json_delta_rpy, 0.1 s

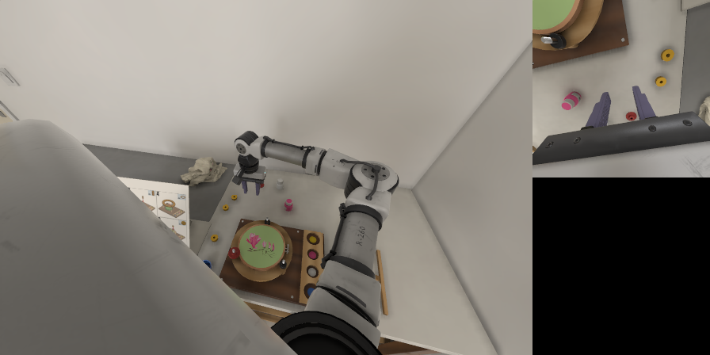R 590 399 116, 0 -1 -100, -44 90 -1, 40. Base. Camera 236 51 647, 58 45 -68, 61 -79 0

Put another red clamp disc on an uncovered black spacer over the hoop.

{"arm": {"position": {"x": 20.3, "y": 9.9, "z": -3.3}, "rotation": {"roll": 0.1, "pitch": 0.0, "yaw": -4.1}}}
